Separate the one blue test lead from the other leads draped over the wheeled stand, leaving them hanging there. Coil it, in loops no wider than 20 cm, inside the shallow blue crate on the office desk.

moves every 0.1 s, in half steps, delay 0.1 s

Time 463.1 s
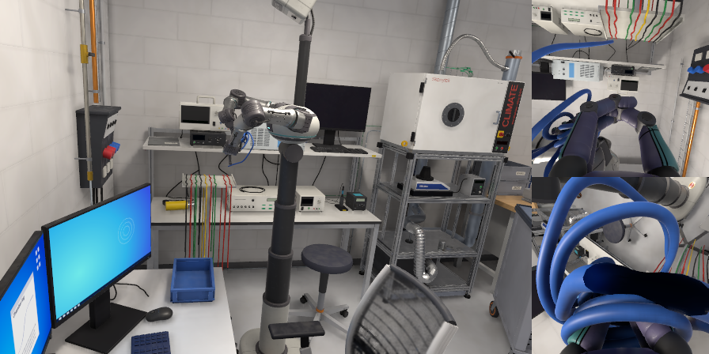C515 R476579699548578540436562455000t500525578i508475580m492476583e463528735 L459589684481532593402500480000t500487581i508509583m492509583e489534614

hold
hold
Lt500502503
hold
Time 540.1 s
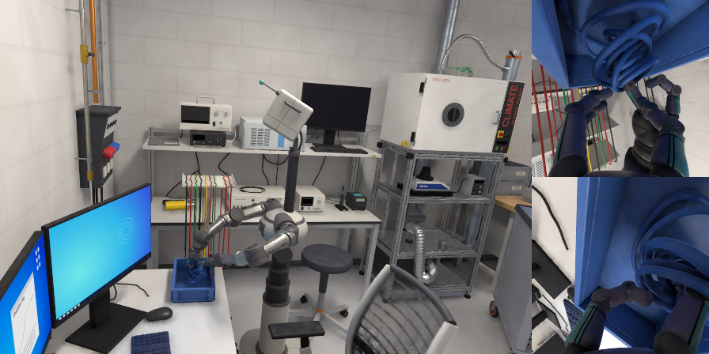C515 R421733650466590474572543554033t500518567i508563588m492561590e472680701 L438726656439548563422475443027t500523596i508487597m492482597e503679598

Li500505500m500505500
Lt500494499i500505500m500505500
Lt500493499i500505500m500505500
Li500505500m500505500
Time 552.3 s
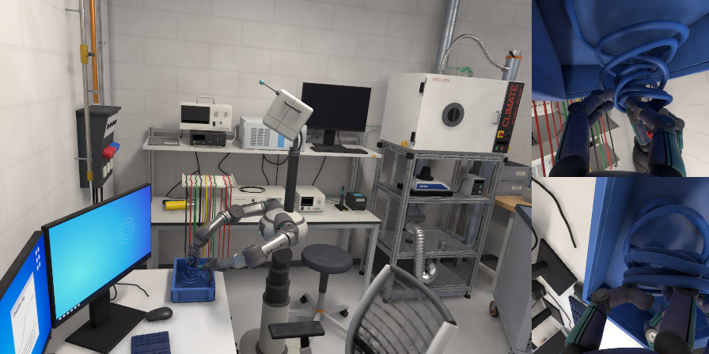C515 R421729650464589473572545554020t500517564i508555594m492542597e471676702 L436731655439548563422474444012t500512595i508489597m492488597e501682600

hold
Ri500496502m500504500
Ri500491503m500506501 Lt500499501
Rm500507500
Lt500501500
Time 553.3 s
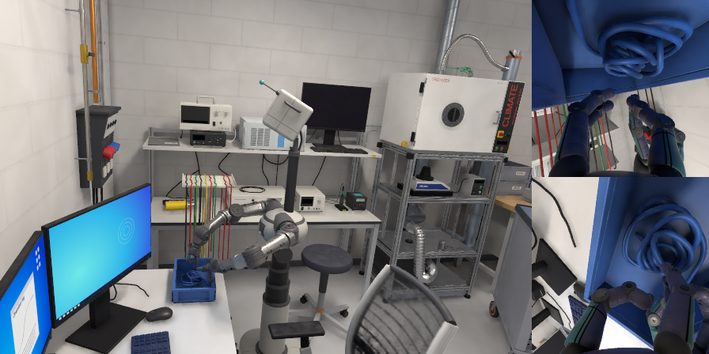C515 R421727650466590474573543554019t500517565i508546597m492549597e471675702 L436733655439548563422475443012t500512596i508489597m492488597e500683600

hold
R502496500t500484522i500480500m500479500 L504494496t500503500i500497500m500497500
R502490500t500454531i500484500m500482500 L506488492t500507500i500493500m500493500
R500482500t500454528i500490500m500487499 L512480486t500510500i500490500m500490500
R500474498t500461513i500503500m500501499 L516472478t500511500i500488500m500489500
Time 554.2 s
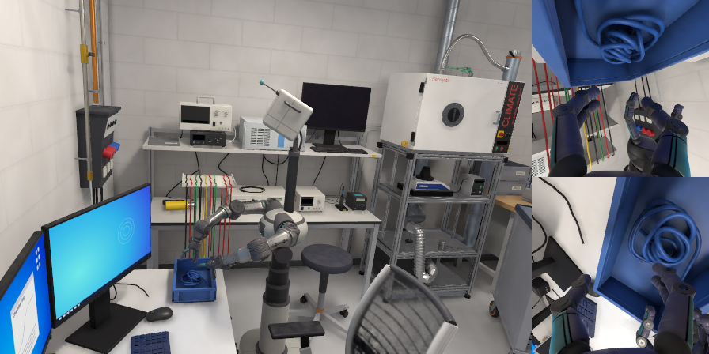C515 R421718650466590474573543554067t500461597i508539597m492539597e471670703 L441723646439548563422475443045t500529596i508472597m492472597e505671596

R502456498 L518452454
R500456498 L516454454
R500462498 L512460460
R502470500 L510468468
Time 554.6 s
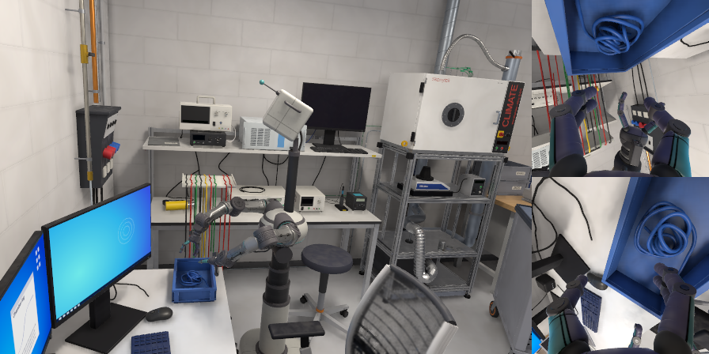C515 R421708649466590474573543554070t500459596i508540597m492540597e472665703 L445712636439548563422475443049t500531596i508470597m492470597e511657595

R502480500 L506478478
R500488500 L504486488
hold
hold
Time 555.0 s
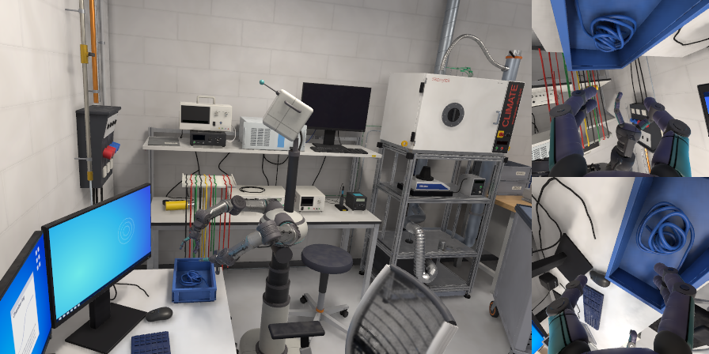C515 R421705649466590474573543554070t500459596i508540597m492540597e472663702 L447708632439548563422475443049t500531596i508470597m492470597e514652595

hold
R496496504502502504500 L500500502498504502500t500496500i500503500m500503500
R492490508502504508500 L498502504494510504500t500493500i500506500m500507500
R486482516504506512500 L496506508486518508500t500490500i500510500m500510500
R480474524508508518500 L496508512478526514500t500489500i500511500m500512500
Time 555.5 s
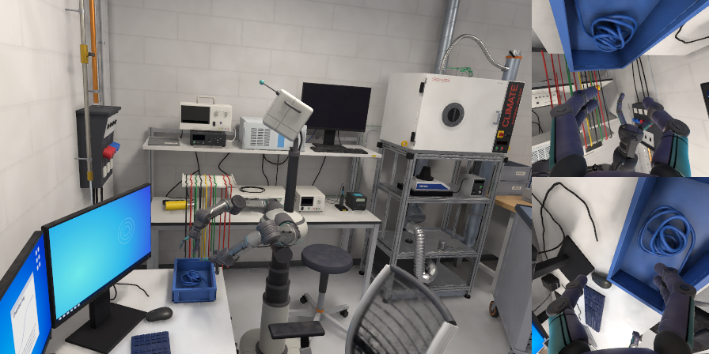C515 R420703650462589476572545553070t500459596i508540597m492540597e472661704 L446709632441549564419471449042t500527596i508474597m492474597e512651597

R472466532512510526500 L496510516470534518500t500488500i500512500m500512500
R466460538512514532500e508460506 L494512520466542520500t500495499i500504499m500504499
R462456540514516534500 L492514522464546522500t500481492i500515495m500515495
R462456542514516534500 L494514522462546522500t500498500i500503500m500502500
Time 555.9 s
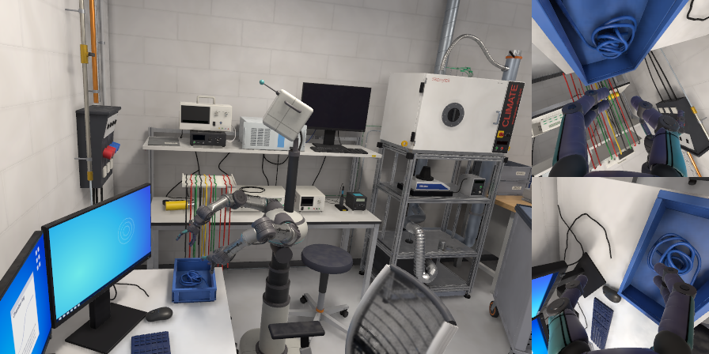C515 R414697657445582485567553551070t500459596i508540597m492540597e473655705 L445711635451556567415454476020t500516596i508484597m492484597e508650600

R462456540514514534500 L494514522462546522500t500498500i500502500m500502500
R462458540514514534500 L494516524464546522500t500487494i500512496m500511496
R468464532512512528500 L494518528468544520500t500502502i500500501m500499501
R476470526510510522500 L494520532470544518500t500495499i500505499m500504499
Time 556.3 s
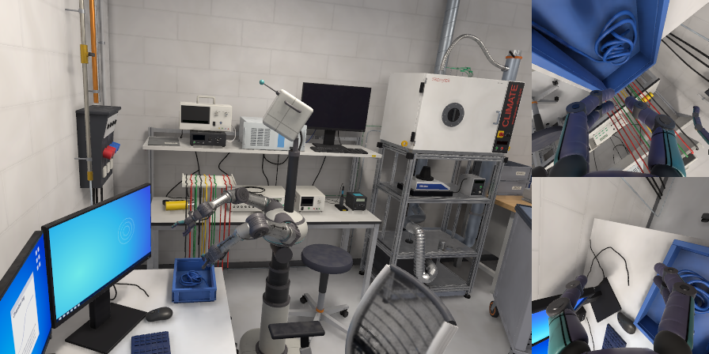C515 R404686667423564502556565551070t500459596i508540597m492540597e475650705 L444715641466569564426438526000t500504592i508494595m492493594e499649609

R484480520506508516500 L496526536476542516500t500509504i500494503m500494503
R490488512504504510500 L496528540480540514500
L496528542480540512500
L498528542480540512500i500498500
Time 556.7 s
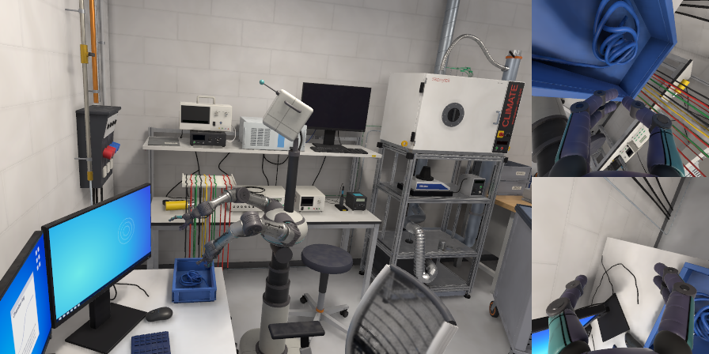C515 R401682670417556509552569551070t500459596i508540597m492540597e476650705 L443721649477577560447439559009t500510596i508490597m492490597e493652616

L498528542482538510500
L496530542482536510500
L496532540480528508500
L496534538480520504500
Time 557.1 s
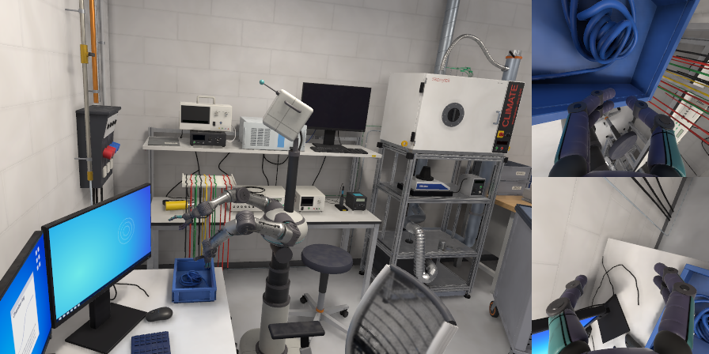C515 R401682670417556509552569551070t500459596i508540597m492540597e476650705 L442727657486583554469444577011t500512596i508489597m492489597e488654623

L496536536480512500500
L496538534480504498500
L496538530480502496500
L496536526482500496500
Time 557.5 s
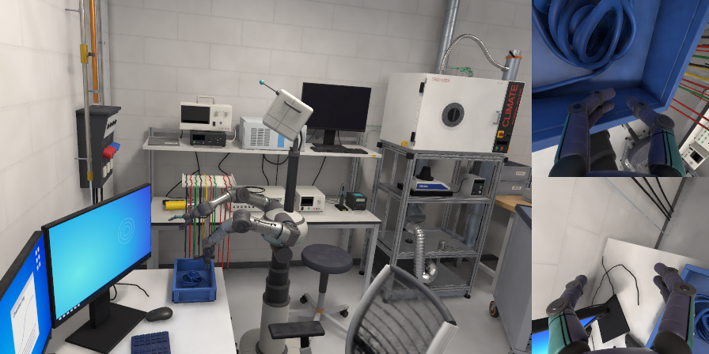C515 R401682670417556509552569551070t500459596i508540597m492540597e476650705 L441737666491591540478459588011t500512596i508489597m492489597e483659639

L496534522484500498500
L498532516488500498500
L498528510490500498500
L498524506492500498500
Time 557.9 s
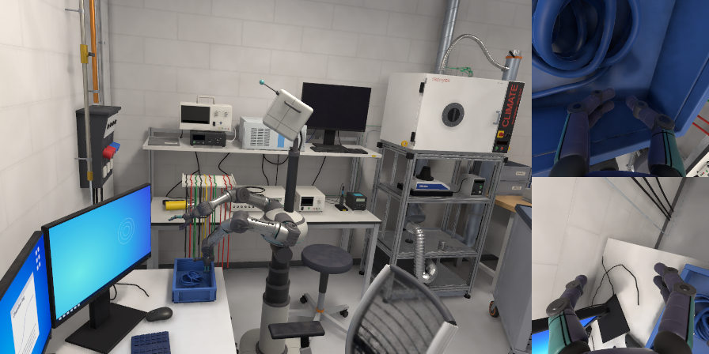C515 R401682670417556509552569551070t500459596i508540597m492540597e476650705 L441743670493595531477468592011t500512596i508489597m492489597e481663646

L500520504494500498500
L502516504496500500500
L500510502496500500500
L500506500
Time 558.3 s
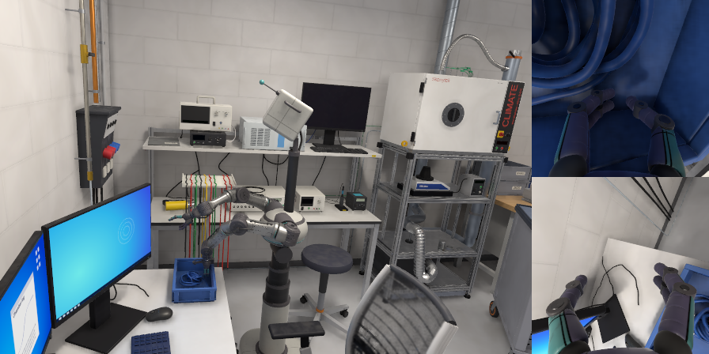C515 R401682670417556509552569551070t500459596i508540597m492540597e476650705 L440748671494596526477473593011t500512596i508489597m492489597e481668650

hold
hold
hold
L502500498498500500500
L502500494496502500500
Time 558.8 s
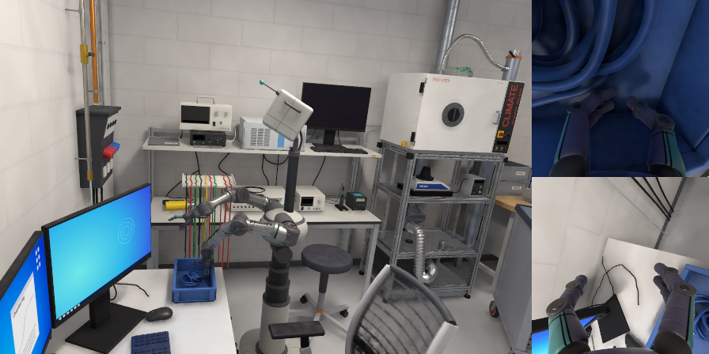C515 R401682670417556509552569551070t500459596i508540597m492540597e476650705 L440749671495597525477474594011t500512596i508489597m492489597e481668650

L504498488494504500500
L506498480492508500500
L508500476490512500500
L508500474488514500500
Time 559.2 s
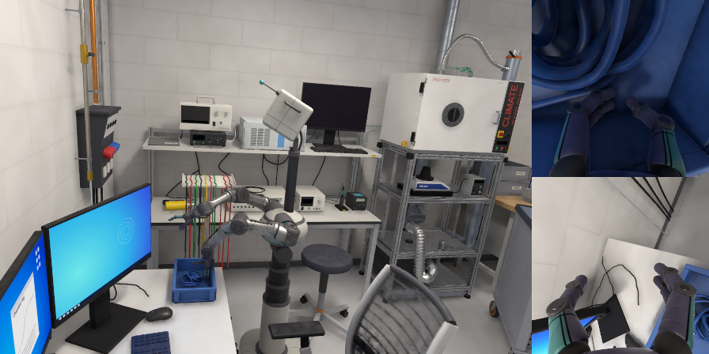C515 R401682670417556509552569551070t500459596i508540597m492540597e476650705 L441749667496598520481479596011t500512596i508489597m492489597e481667650

L506500474488518502500
L506500472488524502500
L506500472488528500500
L506500472488530500500
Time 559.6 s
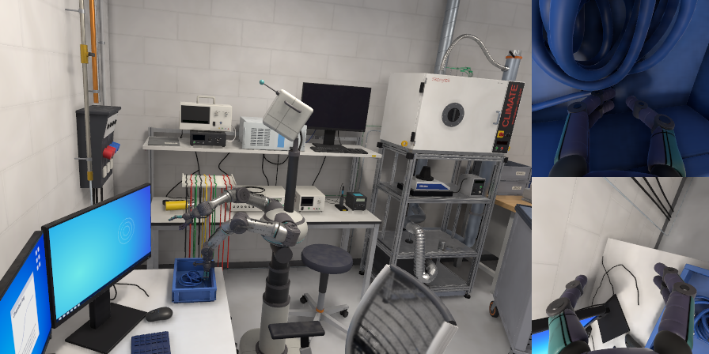C515 R401682670417556509552569551070t500459596i508540597m492540597e476650705 L443749661497599512497488599011t500512596i508490596m492489597e481666650

L502500472490532502500i500499501
L500500472490536500500i500498501
L498500472492538500500
L498500472492538502500
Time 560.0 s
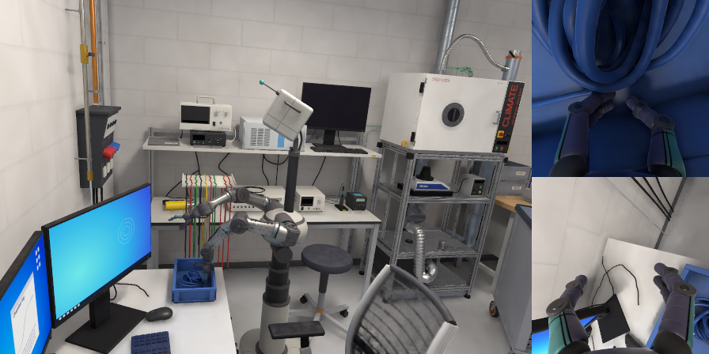C515 R401682670417556509552569551070t500459596i508540597m492540597e476650705 L443749656499600505519495598011t500512596i508490597m492489597e481666649

L494500472492542502500
L492500472492544502500i500495501
L490500472494544502500i500494502
L488500474494542504500i500493502
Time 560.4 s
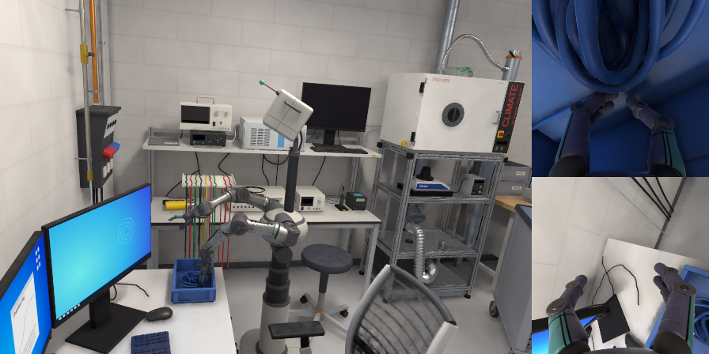C515 R401682670417556509552569551070t500459596i508540597m492540597e476650705 L442749649498600499553502585010t500512596i508493595m492489597e481667645

L486500476496540504500i500492502
L482498478496538504500i500491502
L480498478496534506500
L480500480496532506500i500492502
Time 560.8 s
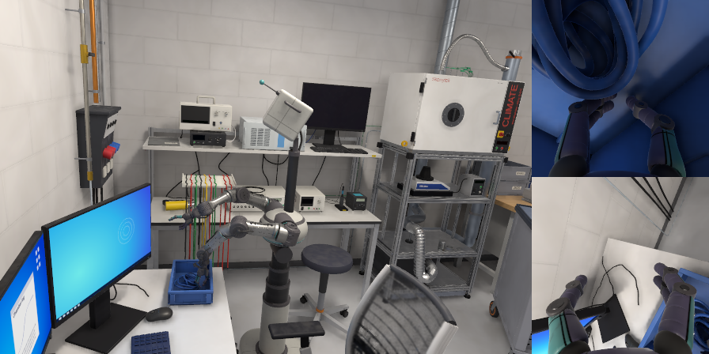C515 R401682670417556509552569551070t500459596i508540597m492540597e476650705 L439749644495600497574505568011t500512596i508490596m492489597e481668642

L480500482496532504500
L478498484496528504500i500497501
L478500486496524504500i500499501
L482500488498520502500
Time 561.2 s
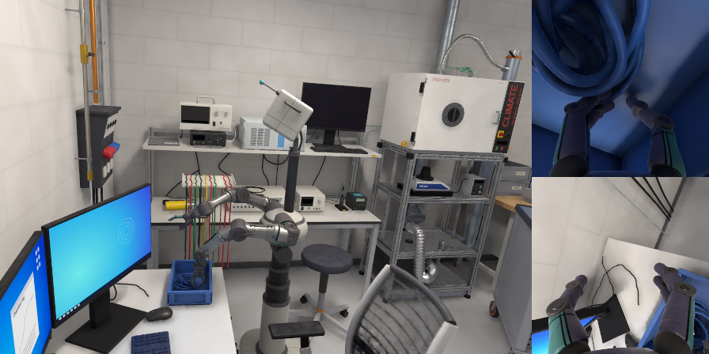C515 R401682670417556509552569551070t500459596i508540597m492540597e476650705 L433749640490599496588511546013t500512596i508486597m492489597e481672639

L488500492498514502500i500499501
L492500494498508502500i500499501
Li500499500
hold
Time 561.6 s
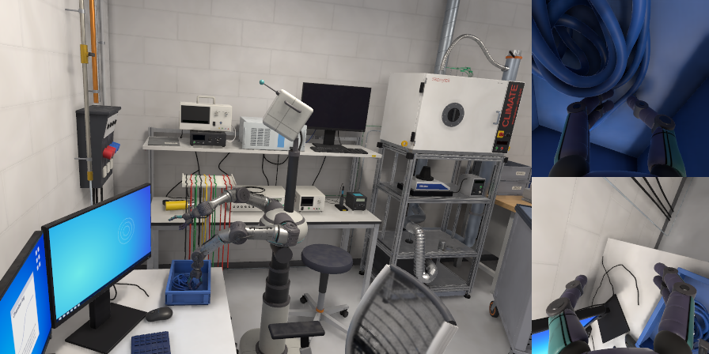C515 R401682670417556509552569551070t500459596i508540597m492540597e476650705 L431749638488599495592512537013t500513596i508488597m492489597e481674638

Li500499500
hold
Lt500501500i500497500m500498500
L500496500t500505500i500493500m500495500
L500492500500502500500t500506500i500491500m500494500
L500486498500504500500i500491500
L500480494500506502500t500502500i500492500
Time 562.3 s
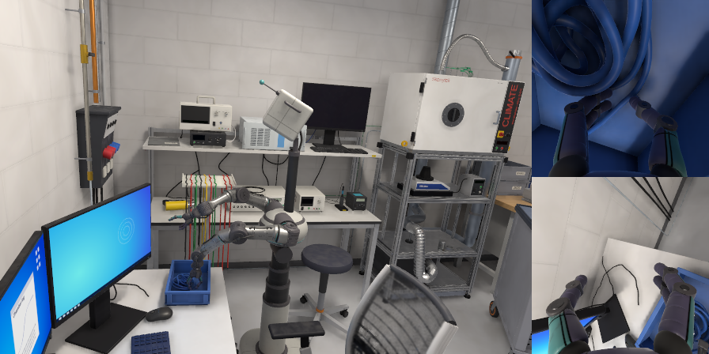C515 R401682670417556509552569551070t500459596i508540597m492540597e476650705 L431748638489599495592512537020t500516596i508485597m492485597e481673638

L500478488498516504500e506476478
L502478482496526504500e506476474
L500478478496530506500e506476478
L498482478496534506500i500502501
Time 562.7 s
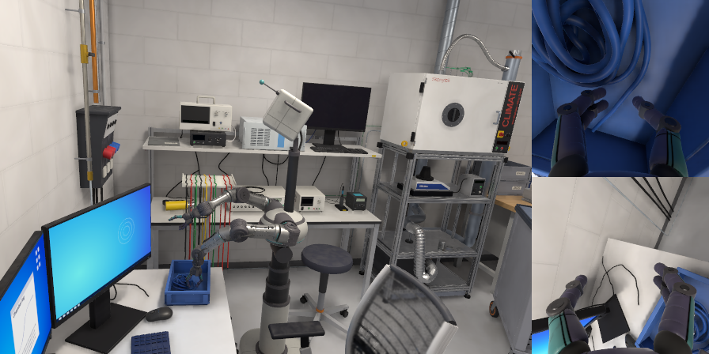C515 R401682670417556509552569551070t500459596i508540597m492540597e476650705 L431744635486599496596515526026t500518596i508479597m492483597e482668634

L496486478496538506500i500504500
L492486476496540508500
L492488478496536508500i500503500
L494492482496530506500
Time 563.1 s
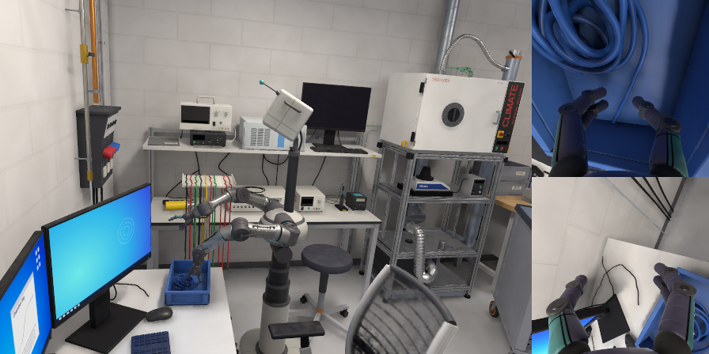C515 R401682670417556509552569551070t500459596i508540597m492540597e476650705 L430740630479598498598521494025t500518596i508481597m492483597e484665627

L496494486496522504500i500501500
L498496492498514502500
hold
hold
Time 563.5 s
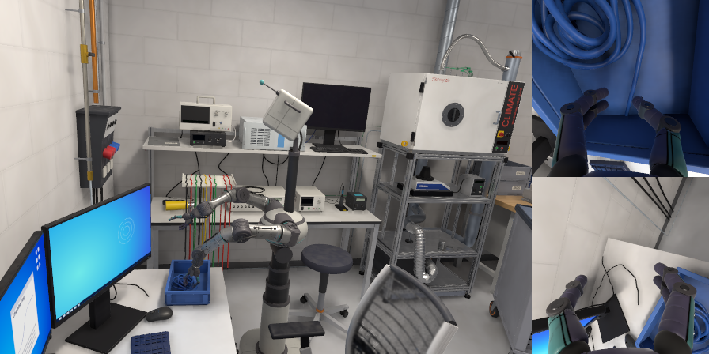C515 R401682670417556509552569551070t500459596i508540597m492540597e476650705 L429739627476597499595524480025t500518596i508482597m492483597e484665625

hold
L502502498500502496500
L502506494500504492500
L502512488498504488500
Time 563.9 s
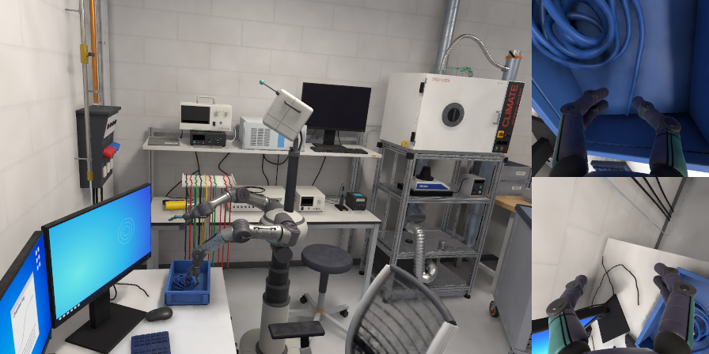C515 R401682670417556509552569551070t500459596i508540597m492540597e476650705 L429739627477597499595522479025t500518596i508483597m492483597e484666625

L502516484498506484500
L502520484498506482500
L502522486498506484500
L502522490500504490500
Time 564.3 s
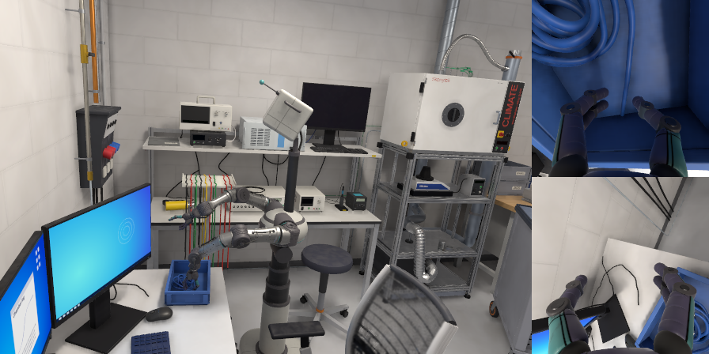C515 R401682670417556509552569551070t500459596i508540597m492540597e476650705 L429744624490599499596510474025t500518596i508483597m492483597e483677627

L502520494500502496500
L502518496
L502516498
L500510500
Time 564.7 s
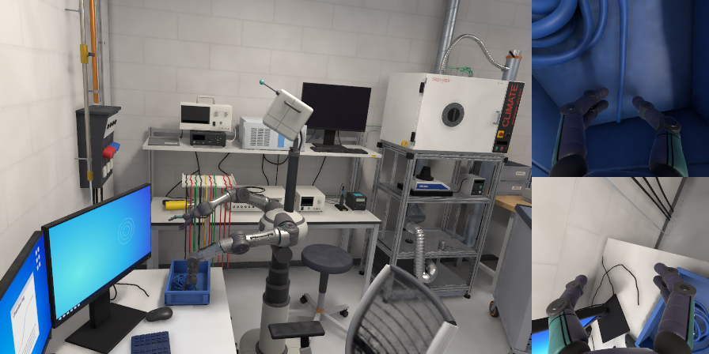C515 R401682670417556509552569551070t500459596i508540597m492540597e476650705 L430748622493600499596506473025t500518596i508483597m492483597e483681628

L500504500
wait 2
Lt500496500i500504500m500504500
Lt500494500i500505500m500506500
Li500505500
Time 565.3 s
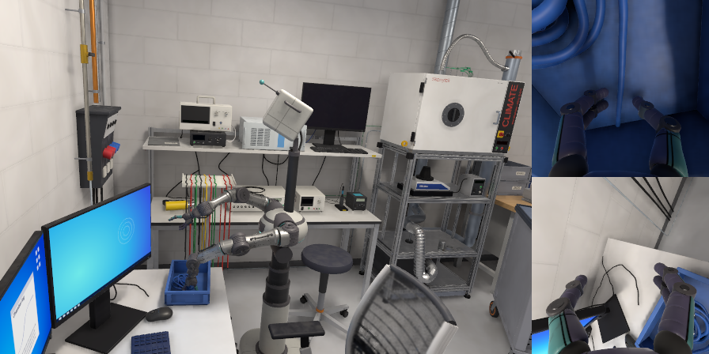C515 R401682670417556509552569551070t500459596i508540597m492540597e476650705 L430749622493600499596507473021t500517596i508484597m492484597e483683628

Lt500494500i500505500m500506500
Lt500494500i500505500m500506500
Lt500497500m500503500
Lt500495498i500504499m500504499
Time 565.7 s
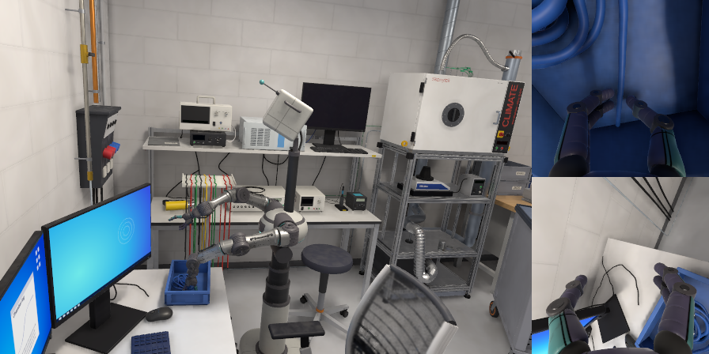C515 R401682670417556509552569551070t500459596i508540597m492540597e476650705 L430749622493600499596507473008t500510596i508490597m492491597e483683628

Lt500499500i500501500m500501500
Li500502500m500501500
hold
Li500501500
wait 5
L500496500
L500492500500502500500
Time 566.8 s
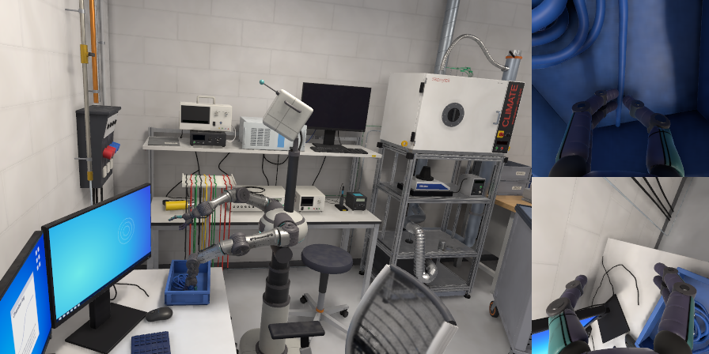C515 R401682670417556509552569551070t500459596i508540597m492540597e476650705 L430749622493600499596507473004t500508596i508493597m492493597e483683628

L498488502498506500500
L496486502498510502500
L496488504498512504500
L496488504498512504500
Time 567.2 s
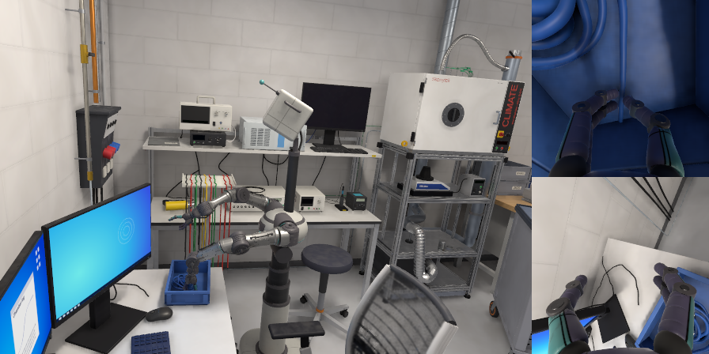C515 R401682670417556509552569551070t500459596i508540597m492540597e476650705 L429747622492600498594507467004t500508596i508493597m492493597e483680628

L498492502500508502500
L500498502500504502500
hold
hold
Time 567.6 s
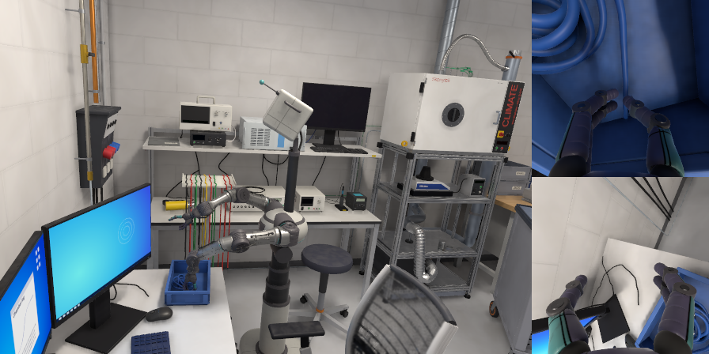C515 R401682670417556509552569551070t500459596i508540597m492540597e476650705 L429746623490599498592509462004t500508596i508493597m492493597e483678627

L500498498498498500500t500501500i500499500m500499500
L500498496496496500500t500505500i500495500m500495500
L500498494492492502500t500508500i500492500m500492500
L502498494488490504500
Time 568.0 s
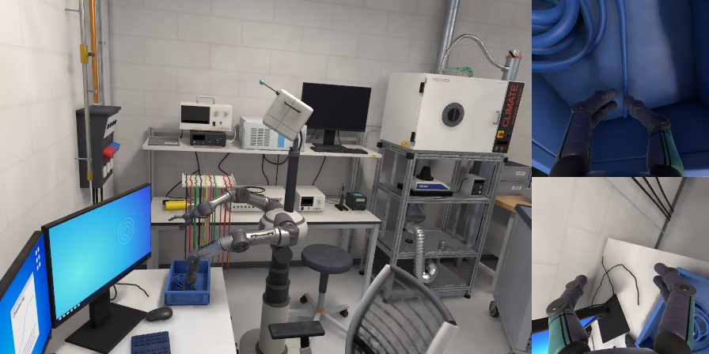C515 R401682670417556509552569551070t500459596i508540597m492540597e476650705 L429745622490599496593508464007t500509596i508492597m492492597e483678628

L502498492484488502500
L502498490484488502500
L502502492488490502500
L500502492490492504500
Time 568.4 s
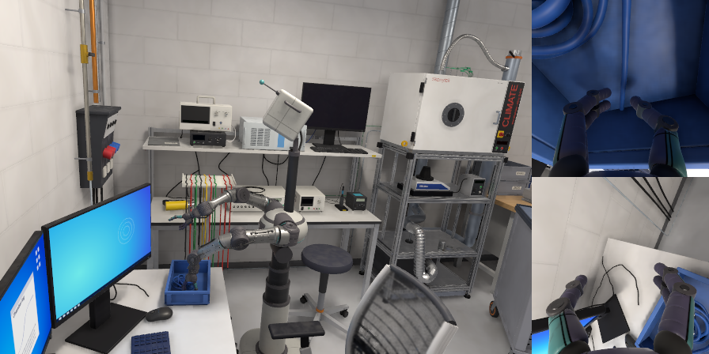C515 R401682670417556509552569551070t500459596i508540597m492540597e476650705 L429745620489598484596506472020t500516596i508485597m492485597e482676630

L500506496492494502500
L500510498
L502512498
L502510498
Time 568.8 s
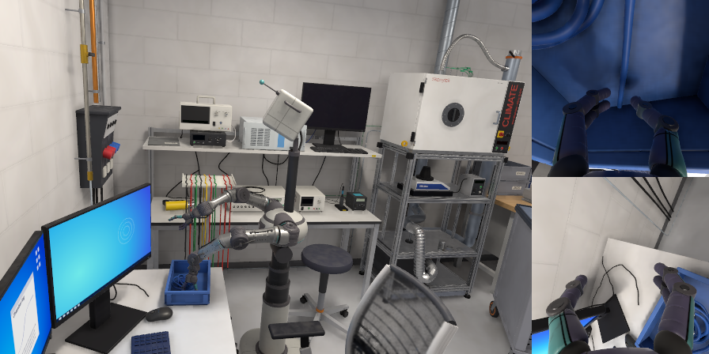C515 R401682670417556509552569551070t500459596i508540597m492540597e476650705 L429747619488597479597506475020t500516596i508485597m492485597e482677631

L500506498
L500504500
hold
hold
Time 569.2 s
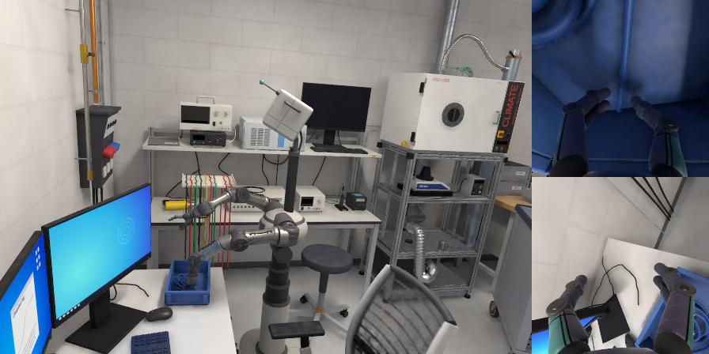C515 R401682670417556509552569551070t500459596i508540597m492540597e476650705 L429749619488597479597506475020t500516596i508485597m492485597e482679631

hold
L500502500t500496500i500504500m500504500
Lt500494500i500505500m500506500
L500502500i500505500
Lt500494500i500505500m500506500
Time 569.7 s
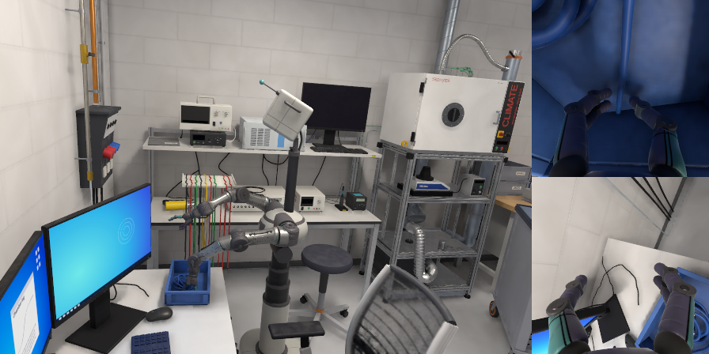C515 R401682670417556509552569551070t500459596i508540597m492540597e476650705 L429749619488597479597506475013t500512596i508488597m492488597e482680631

Lt500494500i500505500m500506500
Lt500494500i500505500m500506500
Lt500494500i500505500m500506500
Lt500494500i500505500m500506500
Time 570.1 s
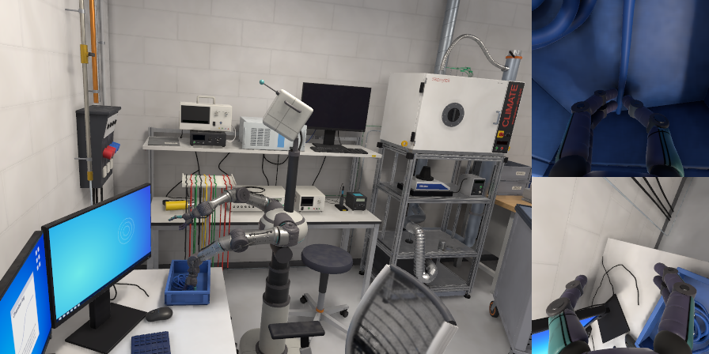C515 R401682670417556509552569551070t500459596i508540597m492540597e476650705 L429749619488597479597506475001t500506597i508493597m492494597e482680631

Lt500493499i500506499m500506499
Lt500493499i500508499m500506500
Lm500505499
Li500509498
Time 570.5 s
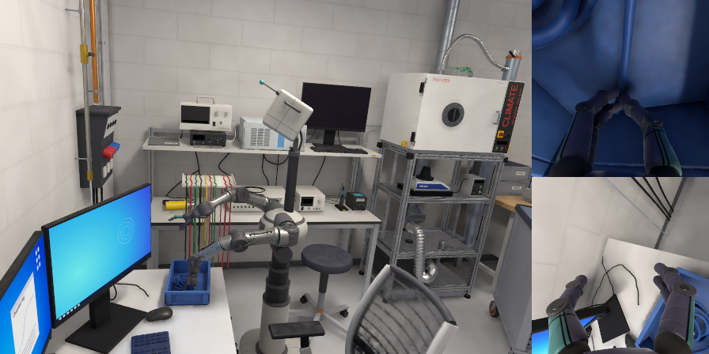C515 R401682670417556509552569551070t500459596i508540597m492540597e476650705 L429749619488597479597506475000t500504598i508493598m492499598e482680631

L502500500t500491496i500508497m500505498
Lt500486493i500511495m500509496
Lt500482490i500514493m500511494
Lt500483491
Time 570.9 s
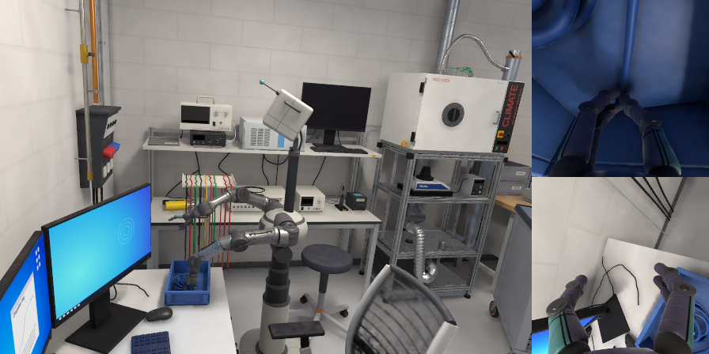C515 R401682670417556509552569551070t500459596i508540597m492540597e476650705 L429749619488597479597506475000t500504598i508494599m492501598e482679631

L500498500504500500500t500491494i500509495m500504497
L500498502508500498500t500505498i500499497m500492499
L502498502512500496500t500514499i500492498m500484500
L502496502514500496500t500515500i500490499
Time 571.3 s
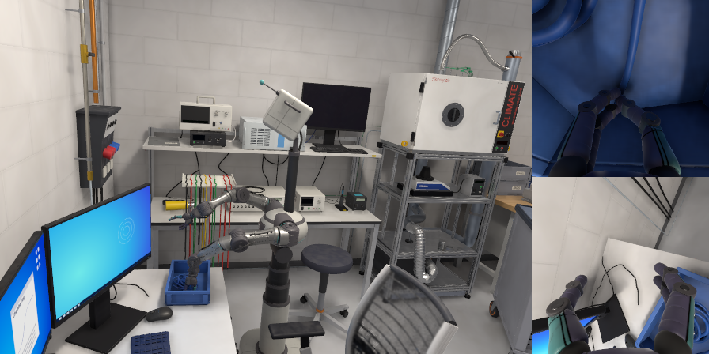C515 R401682670417556509552569551070t500459596i508540597m492540597e476650705 L429749619489598482597506475000t500501596i508495598m492501596e482680631

L502498502516500496500m500488501
L502500502514500496500t500505500
L500502500510500498500i500498500
L500506500508500500500
